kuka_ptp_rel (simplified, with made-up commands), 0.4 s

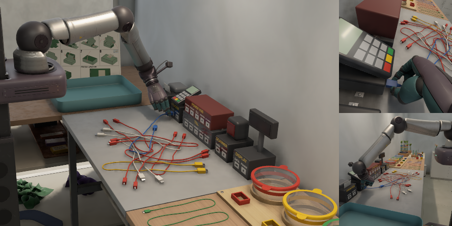R joints -15 84 28 56 105 -75 -4, 641 157 32, 39 -4 -92, -22 -97 -4, 2, tips 11 36 123, 15 60 126, 6 45 63, -10 43 56, -22 42 51. Torso joints 810. Base. Camera -225 -1654 799, 41 84 -36, 91 -42 4

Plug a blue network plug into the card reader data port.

PTP_REL {A1 0.27, A2 -0.62, A3 -0.07, A4 1.69, A5 -0.18, A6 0.31, A7 1.02}
GRIP(0.0)
SET_thumb({thumb_x -3.0, thumb_y -13.3, thumb_z 9.5})
SET_index({index_x -4.0, index_y 15.3, index_z 12.0})
